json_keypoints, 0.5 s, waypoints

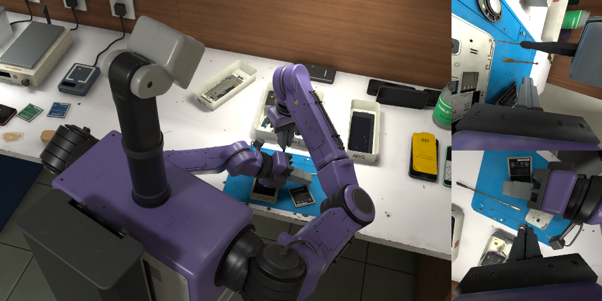R 536 -5 100, 0 0 -100, -87 49 0, 7. L 512 -94 33, 57 -67 -47, 23 -42 88, 0. Base. Camera -346 -445 1165, 54 39 -75, 58 -81 0
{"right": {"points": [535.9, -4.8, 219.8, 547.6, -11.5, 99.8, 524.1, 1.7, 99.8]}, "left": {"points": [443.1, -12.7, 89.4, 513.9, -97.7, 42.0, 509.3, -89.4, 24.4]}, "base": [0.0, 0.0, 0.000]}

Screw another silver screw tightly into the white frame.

{"right": {"points": [533.7, -5.2, 219.3, 541.2, 1.3, 99.3, 526.5, -12.3, 99.3]}, "left": {"points": [443.3, -12.8, 89.3, 514.1, -97.8, 41.9, 509.4, -89.5, 24.3]}, "base": [0.0, 0.0, -0.001]}
